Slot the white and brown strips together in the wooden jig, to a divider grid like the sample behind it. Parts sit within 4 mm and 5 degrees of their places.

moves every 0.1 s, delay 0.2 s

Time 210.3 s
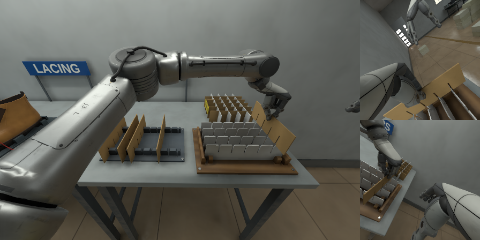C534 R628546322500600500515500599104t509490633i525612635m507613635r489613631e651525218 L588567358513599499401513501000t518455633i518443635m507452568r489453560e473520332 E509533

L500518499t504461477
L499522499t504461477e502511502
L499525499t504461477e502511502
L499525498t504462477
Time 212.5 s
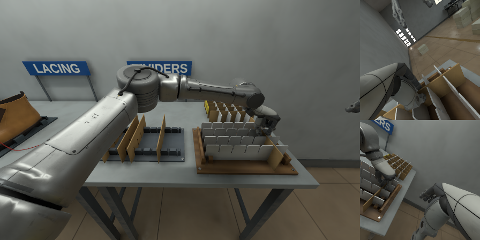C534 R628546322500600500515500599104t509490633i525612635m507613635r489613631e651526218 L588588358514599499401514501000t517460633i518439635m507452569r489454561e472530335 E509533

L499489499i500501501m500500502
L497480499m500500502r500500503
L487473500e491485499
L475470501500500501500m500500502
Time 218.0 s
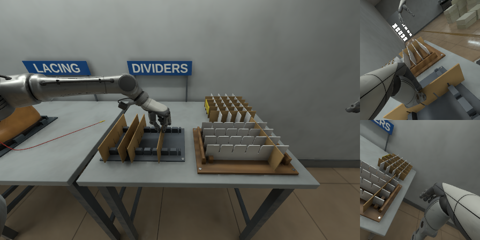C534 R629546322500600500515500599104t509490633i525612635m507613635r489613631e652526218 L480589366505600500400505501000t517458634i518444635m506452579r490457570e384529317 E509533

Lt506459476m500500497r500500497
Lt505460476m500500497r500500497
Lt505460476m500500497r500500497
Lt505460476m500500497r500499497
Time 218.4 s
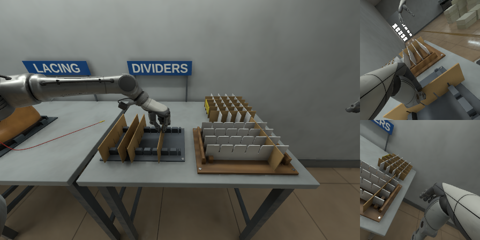C534 R629546322500600500515500599104t509490633i525612635m507613635r489613631e652526218 L480589366505600500400505501000t518456633i518444635m507452575r490457566e384529317 E509533

L499498499t505460476m500500497r500499497
L499489500t505460476i509541472m500500497r500499497e503493500
L500478500t505460476m500500497
L501467499t505460476m500499497r499499498
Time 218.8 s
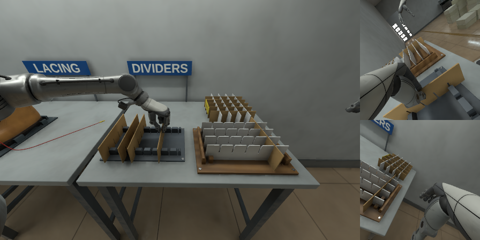C534 R629546322500600500515500599104t509490633i525612635m507613635r489613631e652526218 L480588366505600500400505501000t518456633i518444635m507452571r490456563e384529317 E509533

L502460498t505460476r499498499
L513456498t505460476
L527457497t505460476e521482510
L541469496499500500500t505460476e530481515
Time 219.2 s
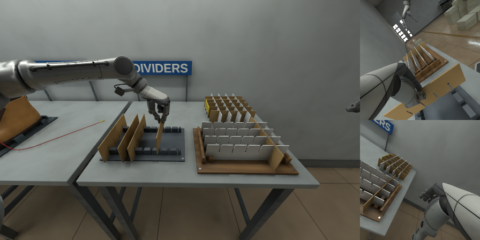C534 R629545322500600500515500599104t509490633i525612635m507613635r489613631e652526218 L482573366506600501400506501000t518456633i518444635m507451568r489454560e385523315 E509533

L550481495t505460476
L554491494500500499500t505460476
L555497494t505460476
L555499493501500498500t505460476e542494518
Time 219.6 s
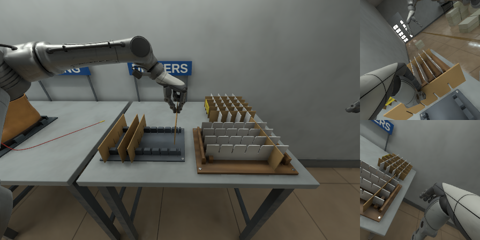C534 R629546322500600500515500599104t509490633i525612635m507613635r489613631e651526218 L500562365505600499400505501000t518456633i518444635m507451568r489453560e396516321 E509533

L555499493t505460476e543493515
L555499493501499498500t505460476e544496514
L555500494500499498500t505460476e546499513
L555500494500500498500t505460476e548499510
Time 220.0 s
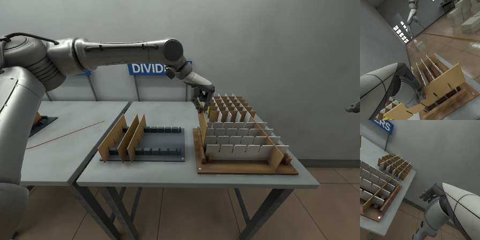C534 R629546322500600500515500599104t509490633i525612635m507613635r489613631e651526218 L525561362506600500400506501000t518456633i518444635m507451568r489453560e414513329 E509533

L555500494501500498500t505460477e549500508
L555499494501500498500t505460477e550502506
L554499494501500498500t505460476e551502503
L552502494501500498500t505460476e550504500
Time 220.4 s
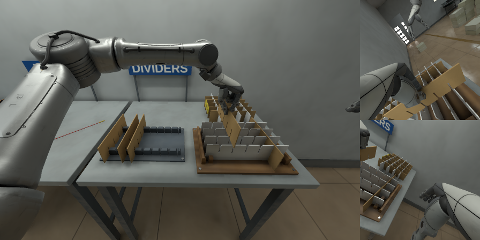C534 R629546322500600500515500599104t509490633i525612635m507613635r489613631e651526218 L550561360508600499400508501000t518456633i518444635m507451568r489453560e435512333 E509533

L548504495t505460476e545507498
L535507496501500498500t505460477e534508499
L520509498t505460477
L507506499t505460477
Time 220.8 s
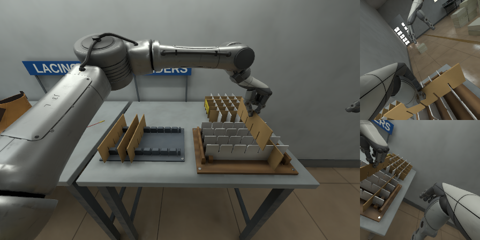C534 R628546322500600500515500599104t509490633i525612635m507613635r489613631e651526218 L572563358509600499400509502000t518456633i518444635m507451568r489453560e456513334 E509533

L501501499t505460477
Lt505460477
L499499499500499499500t505460477
Lt505460477
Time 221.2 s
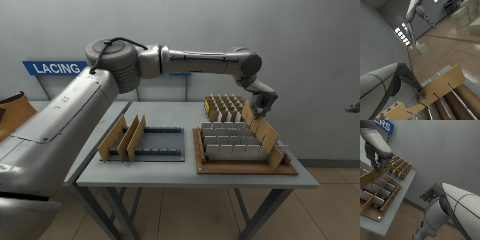C534 R628546322500600500515500599104t509490633i525612635m507613635r489613631e651526218 L575565358510600500401510501000t518456633i518444635m507451568r489453560e462515334 E509533

Lt505460477
Lt505460477
Lt505460477
L498498499t505460477
Lt505460477
Lt505460477
L498499499t505460477
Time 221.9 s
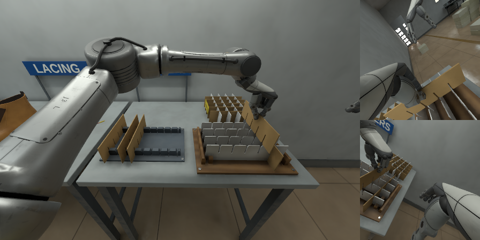C534 R628546322500600500515500599104t509490633i525612635m507613635r489613631e651526218 L575565358511599500401511501000t518456633i518444635m507451568r489453560e461515334 E509533

Lt505460477
Lt505460477
L499501499t505460477
L499505499t505460477
L499508499500500499500t505460477
L499509499t505460477
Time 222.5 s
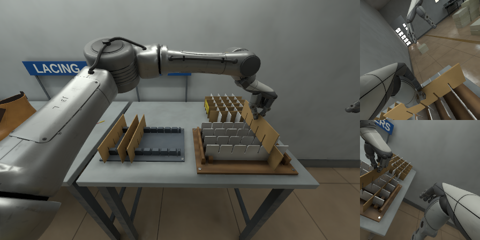C534 R628546322500600500515500599104t509490633i525612635m507613635r489613631e651526218 L575565358511599500401511501000t518456633i518444635m507451568r489453560e461515334 E509533

L499512499t505460477
L499516499t505461477
L499520499t505461477e503508502
L499523499t505460477
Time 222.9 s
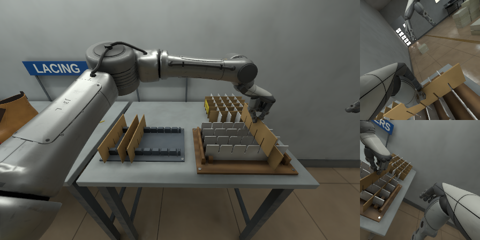C534 R628546322500600500515500599104t509490633i525612635m507613635r489613631e651526218 L575570358511599500401511500000t518456633i518444635m507451568r489453560e460517335 E509533

L499525499t505460477
L499526499t505461477
L499522499t505461477
L499515498t505461477
